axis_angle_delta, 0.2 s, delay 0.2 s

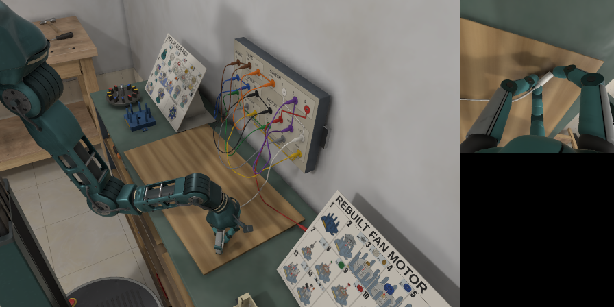R 440 -235 875, -1 -2 -100, -98 18 0, 18, tips 0 -6 153, 34 20 150, -5 3 153. Base. Camera 121 -834 1766, 38 67 -63, 88 -48 2

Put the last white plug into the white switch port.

position: 0.0 -0.1 -0.2; rotation: 0.07 0.96 -0.25 0.1; gripper: 1.8; thumb: 0.0 0.3 -0.1; index: 0.1 0.1 0.3; middle: -0.1 0.1 -0.1
base: 0.0 0.0 0.0
